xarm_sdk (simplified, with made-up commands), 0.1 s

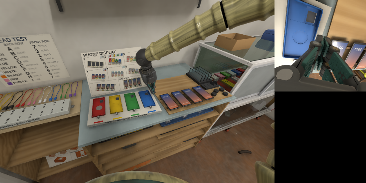R 687 -92 940, 8 -27 -96, 26 -93 28, 1. Base. Camera 135 0 1391, 76 0 -65, 1 -100 0
arm.set_servo_cartesian([686.9, -92.3, 940.3, 163.8, -0.1, 15.5])
arm.set_gripper_position(6)
base.move(0.0, 0.0, 0.0)

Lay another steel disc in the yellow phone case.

arm.set_servo_cartesian([670.8, -38.5, 941.1, 162.0, -0.1, 15.4])
arm.set_gripper_position(1)
base.move(-0.2, 0.0, 0.0)
